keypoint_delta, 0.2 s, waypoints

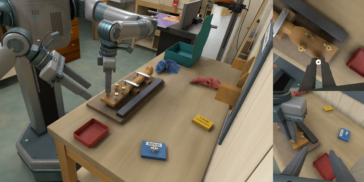R -141 404 576, 70 69 16, 22 0 -97, 62. L -80 478 710, 0 100 0, 17 0 -98, 13. Base. Camera 581, 6 56 83, 99 -10 0

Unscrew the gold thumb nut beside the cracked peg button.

L500501500526500495476500504 B500500500
